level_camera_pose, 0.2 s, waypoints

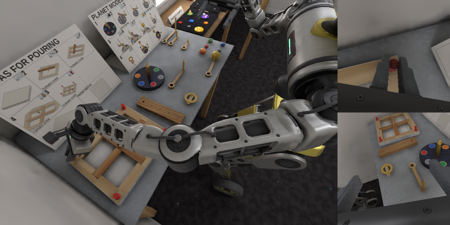R 167 341 664, -55 46 -70, -78 1 62, 110. L -358 537 176, -58 74 -34, -50 0 86, 15. Base. Camera 604, -2 84 54, 100 2 0
R542585416445546430422501562110 L411634294442574466450500586015 B500500500

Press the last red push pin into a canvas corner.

L410635294442574466450500586000
